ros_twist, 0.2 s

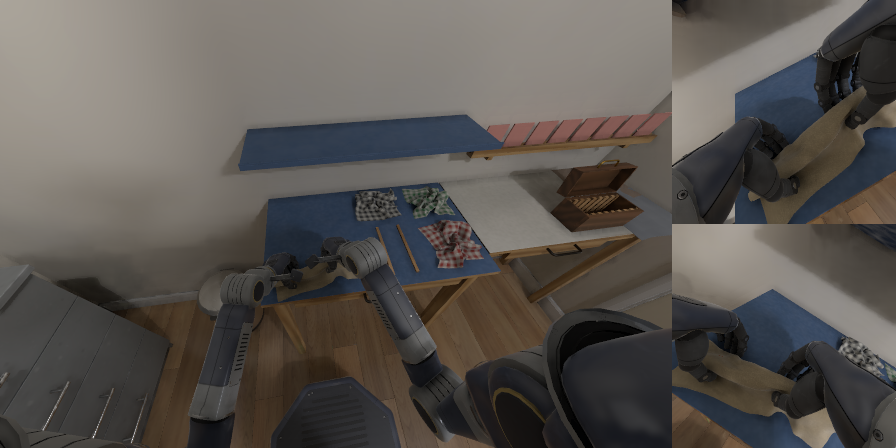R 462 -38 856, 1 21 -98, 99 11 3, 18, tips 15 30 124, 21 63 125, 4 62 125, -13 58 122, -28 59 109. L 460 66 817, 5 -29 -96, -100 7 -7, 43, tips 15 -17 124, 21 -75 125, 4 -75 125, -13 -76 122, -28 -77 109. Base. Head -9 49. Camera 110 -12 1442, 65 -10 -75, -15 -99 0

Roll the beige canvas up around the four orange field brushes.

right_twist: {linear: {x: 0.000, y: 0.000, z: 0.000}, angular: {x: 0.00, y: 0.00, z: 0.00}}
right_gripper: {position: 0.003}
right_thumb: {thumb_x: 0.000, thumb_y: 0.000, thumb_z: 0.000}
right_index: {index_x: 0.000, index_y: 0.000, index_z: 0.000}
right_middle: {middle_x: 0.000, middle_y: 0.000, middle_z: 0.000}
right_ring: {ring_x: 0.000, ring_y: 0.000, ring_z: 0.000}
right_little: {little_x: 0.000, little_y: 0.000, little_z: 0.000}
left_twist: {linear: {x: 0.000, y: 0.000, z: 0.000}, angular: {x: 0.00, y: 0.00, z: 0.00}}
left_gripper: {position: 0.024}
left_thumb: {thumb_x: 0.000, thumb_y: -0.030, thumb_z: 0.000}
left_index: {index_x: 0.000, index_y: 0.039, index_z: 0.000}
left_middle: {middle_x: 0.000, middle_y: 0.041, middle_z: 0.000}
left_ring: {ring_x: 0.000, ring_y: 0.041, ring_z: 0.000}
left_little: {little_x: 0.000, little_y: 0.043, little_z: 0.000}
cmd_vel: {linear: {x: 0.000, y: 0.000}, angular: {z: 0.00}}
head: {pan: 0.00, tilt: 0.00}
